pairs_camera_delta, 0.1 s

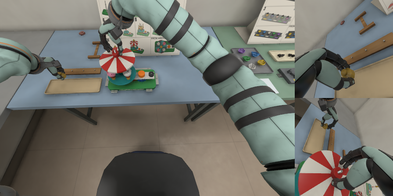R -119 -173 382, 1 45 89, -88 -42 22, 35, tips 13 15 105, 20 63 105, 5 63 105. L -378 -102 461, -1 46 89, 43 81 -41, 20, tips 12 -22 105, 20 -55 106, 5 -55 105. Base. Head 1 46. Camera 439, 0 -47 -88

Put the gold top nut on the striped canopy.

R: position x=+17 y=-7 z=-21 rotation rx=-0.1 ry=+0.1 rz=+1.1 grip=-1 thumb thumb_x=+0 thumb_y=+0 thumb_z=+0 index index_x=+0 index_y=-1 index_z=+0 middle middle_x=+0 middle_y=+0 middle_z=+0 | L: position x=+47 y=-16 z=-20 rotation rx=-0.1 ry=+1.7 rz=+3.1 grip=-15 thumb thumb_x=+1 thumb_y=-12 thumb_z=-3 index index_x=-1 index_y=+7 index_z=-2 middle middle_x=+0 middle_y=+3 middle_z=-1 | base forward=+0 left=+0 turn_left=+0.0
